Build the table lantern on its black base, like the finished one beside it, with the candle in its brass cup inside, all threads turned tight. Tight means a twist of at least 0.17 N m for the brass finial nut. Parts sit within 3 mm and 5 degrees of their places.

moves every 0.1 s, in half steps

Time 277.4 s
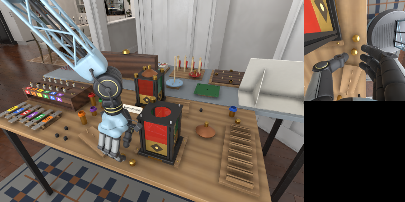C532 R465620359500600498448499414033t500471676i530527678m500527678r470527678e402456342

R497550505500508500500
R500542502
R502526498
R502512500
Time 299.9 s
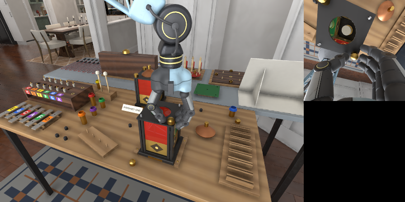C532 R512580354502600499600498499029t500472676i530525678m500525678r470524678e412454338

R500502500500394500500e534458439
R500500498500394500500
R500500500500394500500
R500502500500396500500e533472447
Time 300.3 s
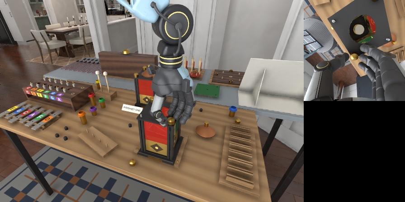C532 R512580354502600500580499559030t500472676i530525678m500525678r470524678e420446327

R500502500500396500500
R500502500500398500500e528482458
R500500500500398502500
R500502500500398502500
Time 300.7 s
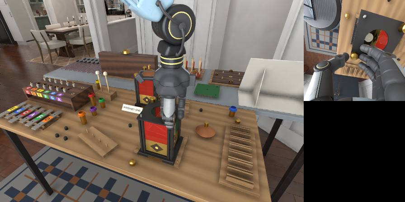C532 R512580354501600501513499599030t500472676i530525678m500525678r470524678e426442318

R500502500500398500500e524488468
R500502500500400500500
R500502500500400500500
R502502500500398500500
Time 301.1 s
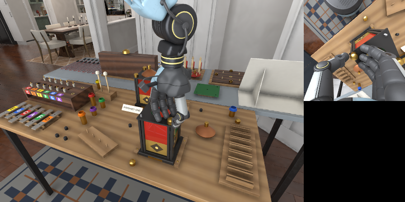C532 R512580354499600500445499584030t500472676i530525678m500525678r470524678e431440313

R502502500500400500500
R498502500500402500500e513494478
R498502500500402500500
R500502500500402500500
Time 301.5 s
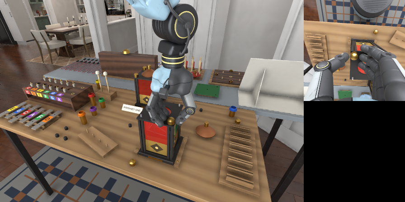C532 R512580354499600500404499530030t500472676i530525678m500525678r470524678e435439308

R502502498500412500500
R500502500500444500500
R498502500
hold
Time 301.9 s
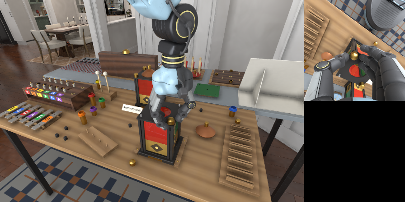C532 R512580354499600499401499488030t500472676i530525678m500525678r470524678e437439306

hold
Rt500501500i500499500r500499500
Rt500505500i500495500m500497501r500496500
Rt500506500i500494500m500496501r500495500
Rt500506500i500494500m500495500r500495500
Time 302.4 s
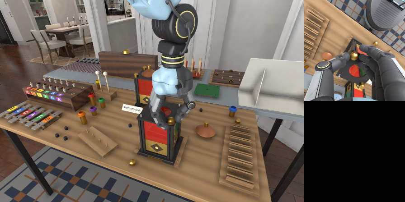C532 R512580354499600499401499488025t500475676i530521678m500523679r470521678e437439306

Rt500502500i500499500m500499500r500499500
Rt500507497i500498499m500497499r500498499
Rt500513495i500495498m500494498r500495498
R500502500500508502500t500516493i500493497m500492497r500494497
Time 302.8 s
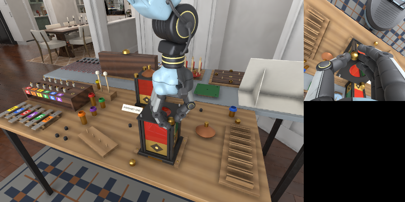C532 R512580354499600499401499489020t500478676i530516677m500522678r470517677e437439306

R500502500500520502500t500514494i500495498r500495498
R498502500500546500500t500515495i500496499m500490497r500496499
R498502500500574500500t500514495e480502515
R496502501500594500500t500514495m500488497r500498500
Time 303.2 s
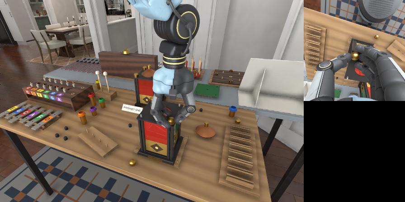C532 R513581354499600500403499525019t500480675i530511676m500523678r470512675e436440308

R496502501500600500500t500513495m500489497
R496502501500602500500t500511496i500501500r500501500
R496502503500602500500t500509497i500502501m500492498r500502501e477504521
R498502502500600500500t500508497r500503501
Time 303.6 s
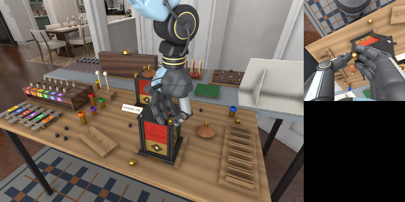C532 R513581354499600501435499576019t500480675i530512676m500523679r470512676e432440312

R498502502500600500500t500507498i500502501
R499502504500602500500e472508528
R499504504500602500500t500506498r500502501
R501504504500602500500i500502501m500493498
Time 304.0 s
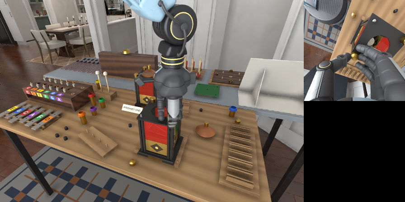C532 R512581354500600501507499600020t500478676i530514677m500522678r470515677e427442317

R500502502500602500500e469514535
R500504502500604500500t500506498m500494498
R501504504500604500500i500501500
R502504502500606500500e462524548
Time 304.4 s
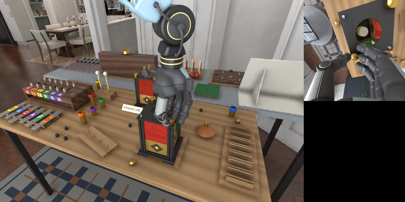C532 R512581354501600501571499571020t500478676i530515677m500522678r470515677e422445325

R502504502500606498500
R500504502500608498500
R502504502500608500500t500507498e460538560
R502504502500610500500i500499500
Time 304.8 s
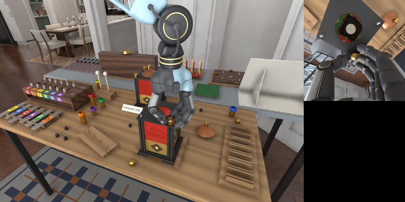C532 R512581354501600500600499505020t500478676i530515677m500522678r470515677e414452335

R503504504500608500500
R504504501500608500500e465552564
R504504499500606500500m500493498
R504504501498604500500m500494498
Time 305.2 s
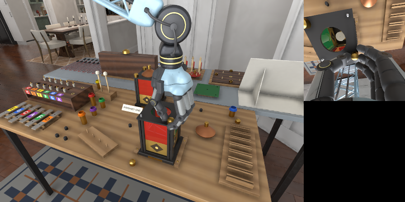C532 R512581354501600499577498436020t500479676i530515677m500522678r470515677e407462348

R504504499500604500500t500506498i500501500e474560558
R504504499500604500500
R502504500500602498500r500501500
R504504497500602500500e485560551
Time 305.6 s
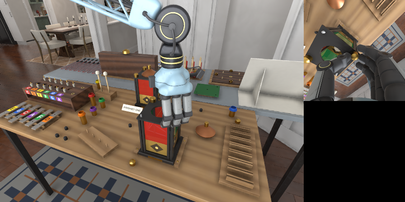C532 R512581354501600498517498402020t500478676i530515677m500522678r470516677e403473359

R502504498500600500500t500507498r500500499
R502504498500600500500t500508497i500499499m500493498
R502504498500582500500r500499500e493550533
R502504498500548500500t500509497m500492498
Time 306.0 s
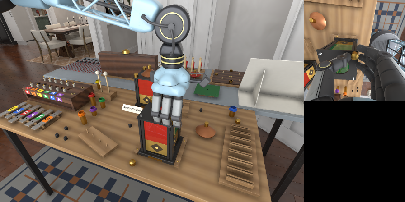C532 R512581355500600499457499410020t500479676i530514676m500522678r470515676e400485367

Rt500510497i500499500r500498500
Rt500509497m500491498
Ri500498500m500490497
Rt500507498i500499500m500492498
R499502496t500503499m500497499
R499500496498496500500t500499500i500501500m500501500r500501500
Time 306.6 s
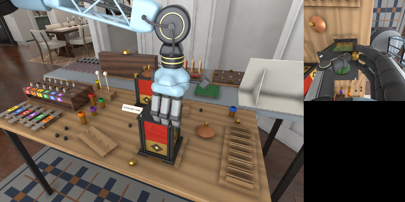C532 R512581355500600499455499411020t500479676i530513676m500523678r470514676e400486368

R500500498498466500500i500502500
R502502498500430500500i500503500m500501500r500502500
R500502498500406502500t500500499m500501500r500502500e510440458
R500502498500400500500t500498500i500504500m500503500r500504500
